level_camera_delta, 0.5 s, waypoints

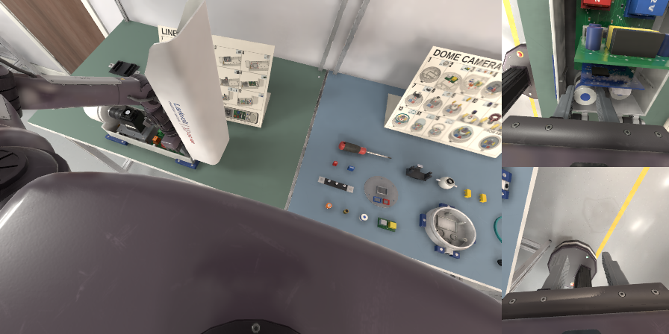R 526 553 -191, 0 100 0, 18 0 -98, 50. L -229 710 389, 16 99 -6, 34 0 94, 31. Base. Head 20 66. Camera 1608, 0 91 41, 100 0 0

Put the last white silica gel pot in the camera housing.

R500500500 L500510500500500500492 B500500500
